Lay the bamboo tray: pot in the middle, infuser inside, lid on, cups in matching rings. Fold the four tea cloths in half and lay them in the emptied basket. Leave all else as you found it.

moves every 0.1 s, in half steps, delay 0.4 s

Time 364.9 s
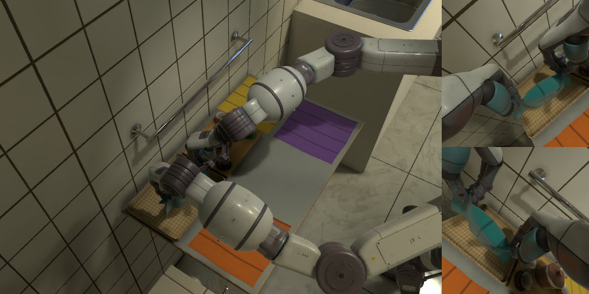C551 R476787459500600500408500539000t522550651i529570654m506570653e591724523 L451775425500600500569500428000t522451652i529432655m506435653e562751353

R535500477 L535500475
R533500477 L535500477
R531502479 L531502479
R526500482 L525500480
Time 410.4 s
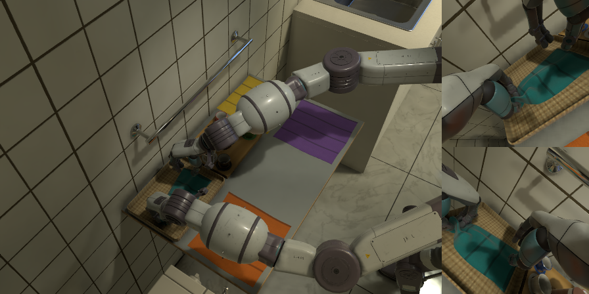C551 R460803465495600502406494534032t521531653i529584655m506584654e589731511 L443814424500600500578500437008t523454651i530427653m506424653e565764361

hold
Li500502500
hold
R500500502 L502496500500500502500
L504490501503500504500t500498500
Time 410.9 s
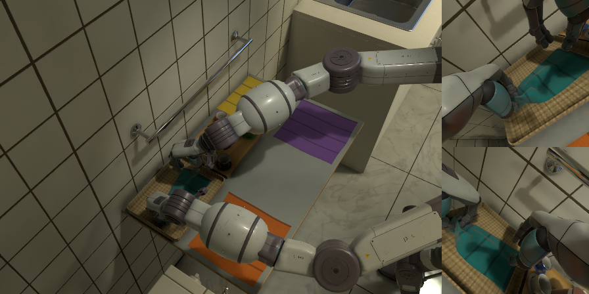C551 R460803465495600502406494534032t521531653i529584655m506584654e589731511 L443814425500600500578500437004t522453651i530429653m506427653e565764361

R499498504 L506482501505500505500
R499498506 L506476501507502507500i500502500m500501500
R501498508500502500500 L507474503507502507500t500497500
R501500510 L505474505507502507500i500503499m500502500
R499498510 L503472510509502509500t500497499
R499498508500502500500 L501474510510502511500t500496499i500504499m500502500
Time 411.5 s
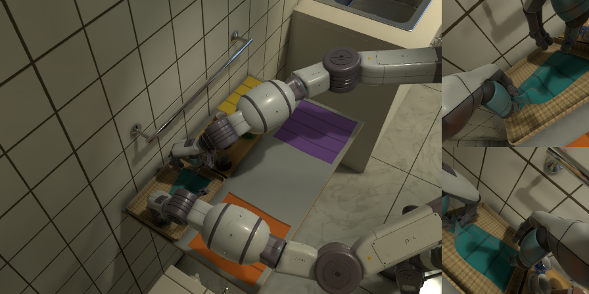C551 R460803466495600502406494534032t521531653i529584655m506584654e589731511 L444812425497600502577503437004t522452651i530429653m506427653e567765359

R499498506 L499476510512502512500
R499500508 L498476510512502512500
R499500508500502500500 L494478513512502512500m500502499
R501500508 L490482516510502513500i500504499
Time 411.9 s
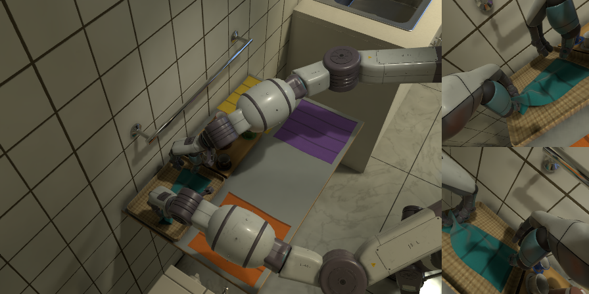C551 R460802468495600502406494535032t521531653i529584655m506584654e589731513 L445806426491599507576512436002t522452652i530429653m506428654e569766354

R499498508502502502500 L489486518510502511500t500496499
R499498508 L488488516510502511500
R501500504 L488490512510500511500m500502500
R501500504 L491494507507500509500t500495499
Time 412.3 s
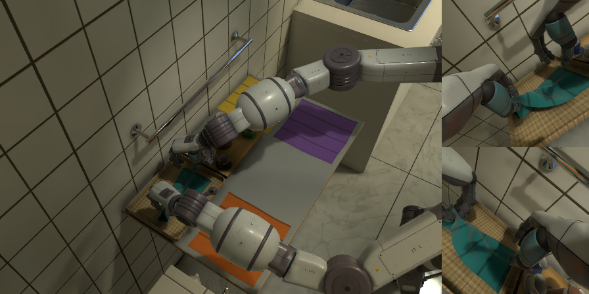C551 R460802469495600502407494536032t521531653i529584655m506584654e589731513 L444800429482597516573524436002t522452652i530430654m506429654e571768352

L495496507505502505500
L497498505i500505498m500502499
R500500502 L499498504502500502500m500503499
Lt500495498
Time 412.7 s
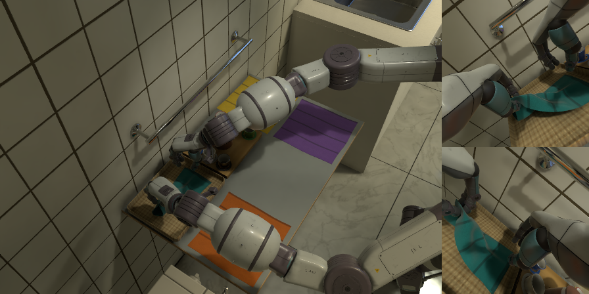C551 R460802471494600503407493537032t521531653i529584655m506584654e589730514 L441797433474594522570534438002t522452652i530430654m506429654e572770353

L500502500
hold
hold
hold
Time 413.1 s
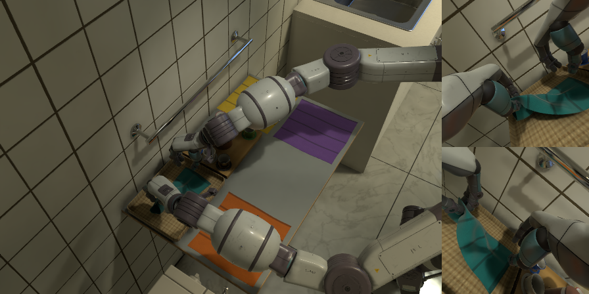C551 R460802471494600503407493537032t521531653i529584655m506584654e589730514 L440797434472593525569537438001t522451652i530430654m506429654e572771353

L498502500
L496506501
L494512499502498502500e498500500
L492518499
L490522498502498502500
L490522499
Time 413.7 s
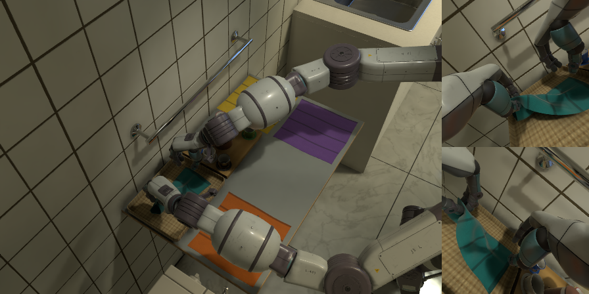C551 R460802471494600503407493537032t521531653i529584655m506584654e590730515 L439797434472593525569538438001t522452652i530430654m505430654e572771354

L493522495
L497520492500498500500
L500518488498496498500
L504518485
